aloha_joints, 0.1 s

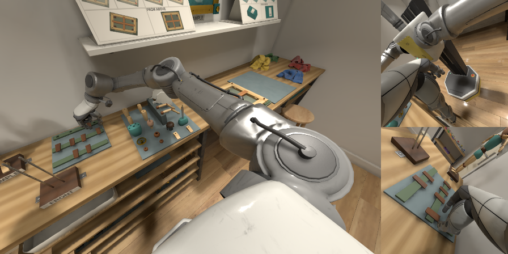R joints 89 25 -101 45 -33 46 100, 769 50 44, 21 0 -98, 0 100 0, 14, tips 15 29 134, 16 72 135, 7 47 80, -11 43 71. L joints 15 92 19 131 153 -105 -72, 306 362 218, 0 0 -100, 71 71 0, 104, tips 9 10 133, 25 -112 135, 6 -113 135, -11 -113 131. Torso joints 579. Base. Head -38 46. Camera 118 -48 499, 54 -43 -72, -62 -78 0
[0.262, 1.605, 0.330, 2.287, 2.671, -1.827, -1.254, 1.00, 0.009, 0.010, 0.133, 0.025, -0.112, 0.135, 0.006, -0.113, 0.135, -0.011, -0.113, 0.131, 1.559, 0.444, -1.762, 0.785, -0.577, 0.812, 1.749, 0.14, 0.015, 0.029, 0.134, 0.016, 0.072, 0.135, 0.007, 0.047, 0.080, -0.011, 0.043, 0.071, 0.579, 0.000, 0.000, 0.000, -0.669, 0.800]

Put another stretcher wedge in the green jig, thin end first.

[0.262, 1.605, 0.331, 2.287, 2.671, -1.827, -1.254, 1.00, 0.009, 0.010, 0.133, 0.025, -0.112, 0.135, 0.006, -0.113, 0.135, -0.011, -0.113, 0.131, 1.540, 0.434, -1.762, 0.772, -0.577, 0.803, 1.735, 0.14, 0.015, 0.030, 0.134, 0.016, 0.072, 0.136, 0.007, 0.047, 0.080, -0.011, 0.043, 0.071, 0.579, 0.000, 0.000, 0.000, -0.668, 0.800]
